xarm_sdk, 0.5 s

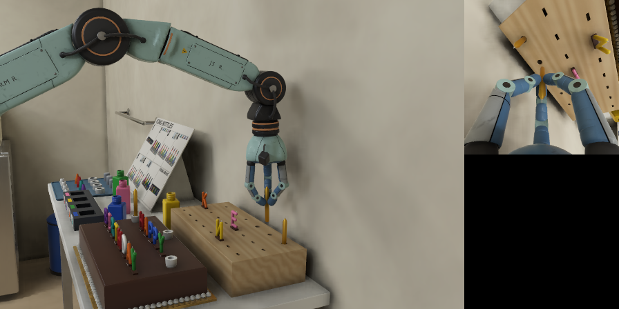R 666 -77 160, 7 1 -100, -47 88 -2, 5, tips 0 -10 146, 10 6 146, -9 5 146. Base. Camera 175 -924 433, 42 89 -17, 91 -42 2
arm.set_servo_cartesian([665.8, -76.7, 160.3, -178.6, 3.6, -152.2])
arm.set_gripper_position(27)
arm.move_thumb(0.0, -9.6, 146.2)
arm.move_index(9.9, 5.7, 145.8)
arm.move_middle(-8.6, 4.7, 146.0)
base.move(0.0, 0.0, 0.0)

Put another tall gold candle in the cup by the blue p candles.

arm.set_servo_cartesian([569.2, -36.9, 189.3, -179.1, 2.5, -152.3])
arm.set_gripper_position(0)
arm.move_thumb(0.0, -2.0, 142.3)
arm.move_index(-1.4, -0.7, 138.8)
arm.move_middle(2.2, -1.2, 139.5)
base.move(0.0, -0.1, 0.0)
